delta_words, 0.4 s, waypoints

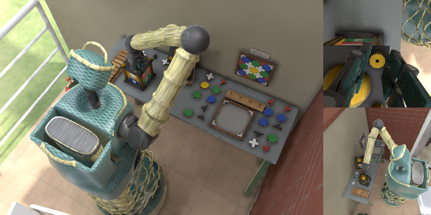R -228 1483 1102, 0 100 0, -75 0 -66, 28. Base. Camera 1678, -5 87 49, 100 6 0

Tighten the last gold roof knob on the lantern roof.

R down 1 ccw 51 B500500500
